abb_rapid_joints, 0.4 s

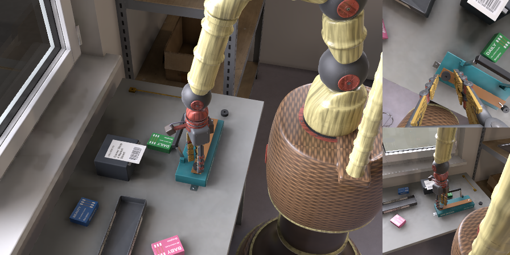R joints -12 11 44 112 0 13 165, 410 80 833, 0 0 -100, 45 -89 0, 42. Torso joints 261. Camera 233 1126 2098, 13 -68 -72, -99 -17 -1
MoveAbsJ [-11.9,11.3,43.9,111.7,-0.4,13.2,165.3], vmax, fine, tool0;
g_MoveTo 42.4;
Set_torso [261.3];

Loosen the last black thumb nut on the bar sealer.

MoveAbsJ [-12.0,12.5,44.6,111.0,-0.5,11.8,165.4], vmax, fine, tool0;
